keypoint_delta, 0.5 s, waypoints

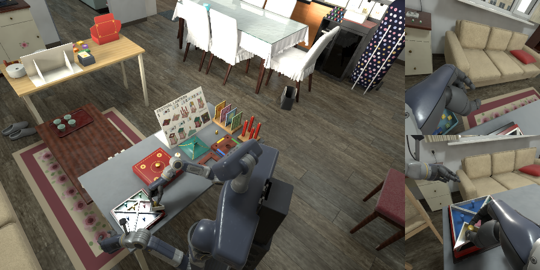R -191 1217 637, 3 74 -67, -99 -9 -14, 1, tips 15 36 124, 16 61 125, 7 44 64, -10 42 57, -22 41 51. L -406 1205 450, -52 61 60, 76 -1 66, 13, tips 15 -27 124, 15 -67 126, 7 -44 74, -10 -40 66, -21 -39 59. Base. Camera 1315, 4 73 69, 100 -5 0

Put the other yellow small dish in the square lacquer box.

R502491483485522529493524533t501508498i501492498m500500500r500501499l500500500 L500500500497500497504500503t500500500i500501500m500500499r500500499l500500499 B500500500
